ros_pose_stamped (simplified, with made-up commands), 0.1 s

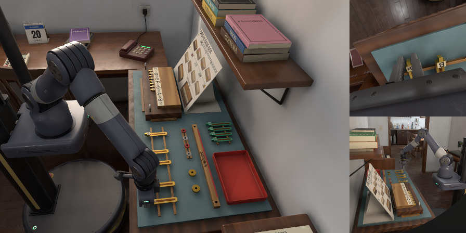R 431 -371 36, -1 0 -100, -1 100 0, 17. Base. Camera 444 -788 830, 12 72 -68, 99 -13 4
pose: {position: {x: 0.4314, y: -0.3708, z: 0.0362}, orientation: {x: 0.006, y: -1.000, z: 0.000, w: 0.006}}
gripper: {position: 0.0170}
base: {forward: 0.0000, left: 0.0000, turn_left: 0.000}

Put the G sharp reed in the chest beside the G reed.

pose: {position: {x: 0.4333, y: -0.3714, z: 0.0362}, orientation: {x: 0.006, y: -1.000, z: 0.000, w: 0.005}}
base: {forward: 0.0001, left: 0.0002, turn_left: 0.000}
